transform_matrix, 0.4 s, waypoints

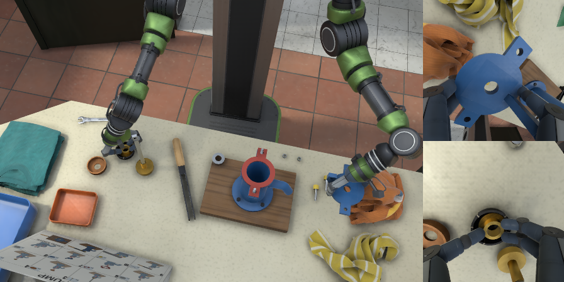R 480 -324 15, -5 8 -100, -63 77 9, 23, tips 0 -21 128, 12 19 130, -12 19 130. L 551 370 160, 12 -17 -98, 48 -85 20, 66, tips 0 43 143, 12 -41 145, -12 -38 145. Camera 1038 64 1277, -45 -8 -89, -18 98 1
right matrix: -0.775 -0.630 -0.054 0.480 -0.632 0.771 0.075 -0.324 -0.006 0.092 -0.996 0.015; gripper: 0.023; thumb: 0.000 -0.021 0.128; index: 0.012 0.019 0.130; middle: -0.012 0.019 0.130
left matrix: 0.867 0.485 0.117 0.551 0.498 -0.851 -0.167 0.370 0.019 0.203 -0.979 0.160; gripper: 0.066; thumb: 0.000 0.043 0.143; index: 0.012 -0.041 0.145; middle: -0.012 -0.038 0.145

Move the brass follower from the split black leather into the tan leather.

right matrix: -0.775 -0.630 -0.054 0.488 -0.632 0.771 0.075 -0.333 -0.005 0.092 -0.996 0.058; gripper: 0.008; thumb: 0.000 -0.016 0.125; index: 0.012 0.012 0.128; middle: -0.012 0.013 0.128
left matrix: 0.867 0.484 0.118 0.551 0.498 -0.851 -0.167 0.370 0.020 0.204 -0.979 0.162; gripper: 0.051; thumb: 0.000 0.014 0.137; index: 0.012 -0.021 0.143; middle: -0.012 -0.023 0.143
